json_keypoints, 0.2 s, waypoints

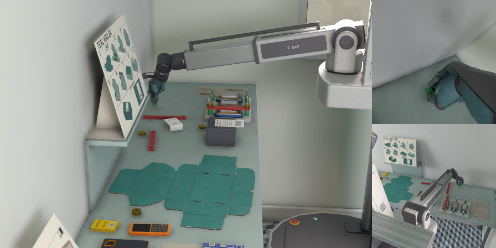R 853 -116 42, 0 0 -100, 50 -87 0, 12, tips 15 34 122, 24 60 122, 7 62 123, -8 28 67, -17 31 58. Base. Camera 229 2392 941, 17 -91 -37, -98 -19 0
{"arm": {"points": [853.2, -116.6, 161.8, 845.0, -102.7, 41.8, 860.8, -130.3, 41.8], "thumb": [15.4, 34.1, 121.6], "index": [23.6, 60.0, 122.3], "middle": [6.7, 62.0, 122.5], "ring": [-8.0, 28.1, 67.4], "little": [-16.5, 30.6, 58.1]}, "base": [0.0, 0.0, 0.000]}

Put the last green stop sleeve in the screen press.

{"arm": {"points": [847.1, -117.2, 201.7, 842.3, -108.3, 81.7, 851.6, -126.0, 81.7], "thumb": [15.4, 45.1, 117.5], "index": [23.2, 56.9, 121.5], "middle": [6.3, 55.8, 120.0], "ring": [-8.0, 28.4, 64.3], "little": [-16.2, 30.7, 56.6]}, "base": [-0.1, 0.2, 0.000]}
